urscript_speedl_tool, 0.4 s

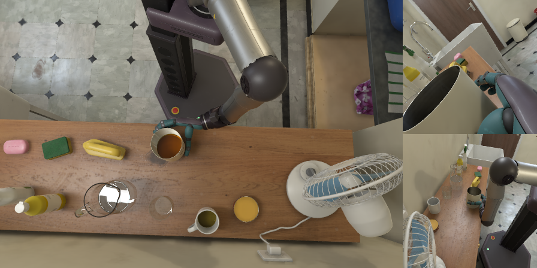R -118 910 124, -56 23 -79, -82 -1 57, 96, tips 15 -23 117, 21 117 117, 4 118 119, -13 118 115, -28 113 96. Camera 976, -1 99 17, 100 1 0

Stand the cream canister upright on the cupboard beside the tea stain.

speedl(in_tool([0.013, -0.001, -0.150, 0.00, 0.00, 0.00]), a=5)
rq_move(0)
set_thumb([0.000, 0.000, 0.000])
set_index([0.000, 0.000, 0.000])
set_middle([0.000, 0.000, 0.000])
set_ring([0.000, 0.000, 0.000])
set_little([0.000, 0.000, 0.000])
